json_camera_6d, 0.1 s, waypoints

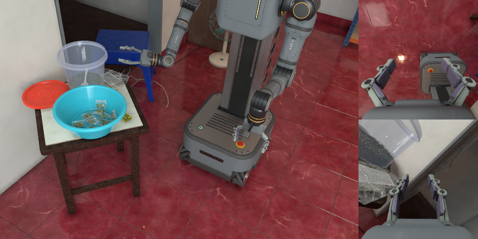R -283 -325 1777, -97 -12 -21, 10 -99 8, 48. L 280 105 1429, -5 75 66, -86 -37 35, 106. Camera 1538, 6 -75 -66
{"right": {"position": [-0.283, -0.325, 1.777], "rotation": [0.222, -0.058, -0.973, 0.102, -0.991, 0.082], "gripper": 0.048}, "left": {"position": [0.280, 0.105, 1.429], "rotation": [-0.500, 0.551, -0.668, -0.864, -0.365, 0.346], "gripper": 0.106}}

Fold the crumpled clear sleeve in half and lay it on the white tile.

{"right": {"position": [-0.289, -0.327, 1.789], "rotation": [0.339, 0.076, -0.938, 0.054, -0.997, -0.061], "gripper": 0.048}, "left": {"position": [0.280, 0.105, 1.429], "rotation": [-0.500, 0.550, -0.668, -0.864, -0.365, 0.346], "gripper": 0.106}}
